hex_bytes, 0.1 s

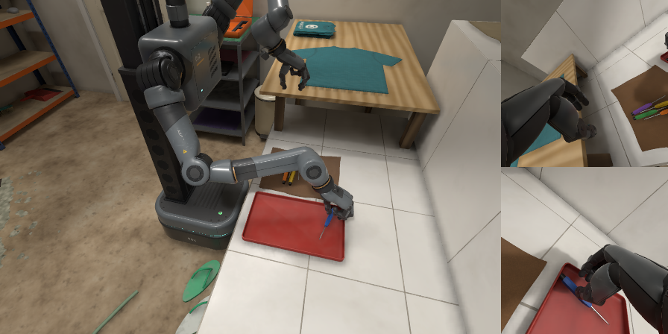R 267 730 539, 0 100 0, 94 0 -33, 19, tips 17 29 123, 25 64 125, 6 64 124, -13 40 66. L 146 471 928, 2 100 9, -100 2 8, 42, tips 17 -18 124, 26 -76 125, 6 -76 124, -13 -40 67. Base. Camera 770, -2 69 72, 100 2 0

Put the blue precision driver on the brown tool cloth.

8027E27F37EE814882B59800800800800800800800800800800800800800800800800800800909800800800800800800800800800800800800800800800
